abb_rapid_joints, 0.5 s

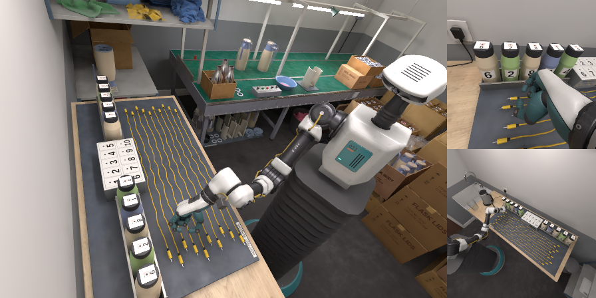R joints 35 1 87 -9 -77 55, 641 -256 141, 35 33 -88, 68 -73 0, 9, tips 18 30 106, 18 64 108, 6 44 74, -10 40 66, -21 39 60. Torso joints 427. Base. Camera 908 -45 870, -62 -38 -68, -67 72 21
MoveAbsJ [34.8,1.2,87.0,-9.4,-77.3,55.1], vmax, fine, tool0;
g_MoveTo 9.3;
Set_thumb [17.5,29.9,106.4];
Set_index [17.9,64.3,107.6];
Set_middle [6.1,43.9,73.9];
Set_ring [-10.0,40.2,66.1];
Set_little [-21.4,39.1,59.7];
Set_torso [426.9];
Set_base [0.0,0.0,0.0];

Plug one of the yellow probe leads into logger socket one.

MoveAbsJ [35.4,2.7,71.8,-1.9,-61.3,47.5], vmax, fine, tool0;
g_MoveTo 8.9;
Set_thumb [17.3,30.2,105.9];
Set_index [17.2,63.8,108.0];
Set_middle [6.0,44.0,73.9];
Set_ring [-10.1,39.7,65.8];
Set_little [-21.0,39.3,59.8];
